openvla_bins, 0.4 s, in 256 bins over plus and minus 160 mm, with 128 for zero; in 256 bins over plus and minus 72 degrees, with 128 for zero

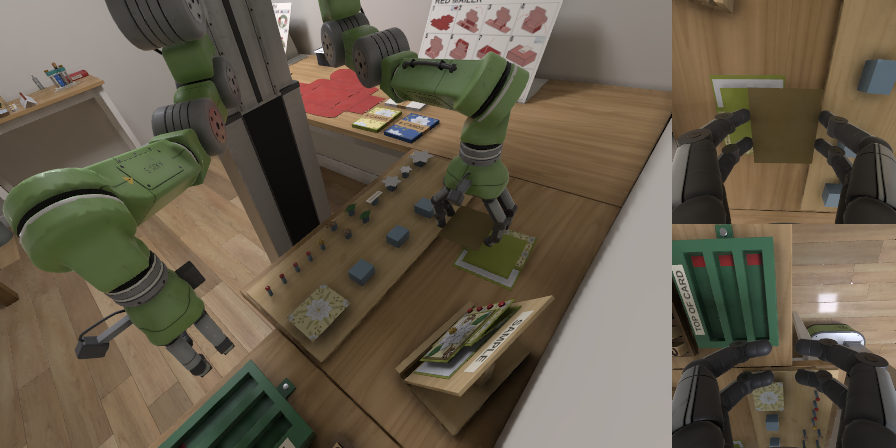R -185 173 464, 20 70 68, -70 -38 60, 22, tips 18 -19 131, 18 19 130, -18 19 131, -18 -19 130. L 249 1 605, 17 72 68, -74 -36 57, 74, tips 18 45 147, 18 -45 147, -18 -45 147, -18 45 147. Base. Camera 1312, -18 -72 -67

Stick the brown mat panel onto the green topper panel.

128 128 128 128 128 128 44 128 128 128 128 128 128 128 128 128 128 128 128 166 130 117 128 127 127 145 128 128 128 128 128 128 128 128 128 128 128 128 128 128 128
